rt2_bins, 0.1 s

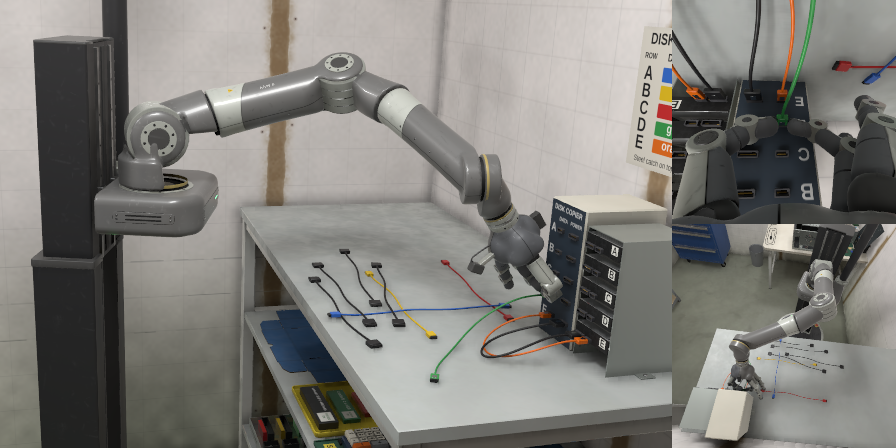R 830 -139 94, 55 22 -81, -31 95 4, 11, tips 0 -20 158, 30 99 175, 0 14 160, -30 95 176. Base. Camera 432 -1663 613, 0 97 -26, 100 1 5

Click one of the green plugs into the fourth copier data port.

0 127 128 128 127 126 128 233 128 128 128 128 134 124 128 128 128 128 135 124 128 128 128
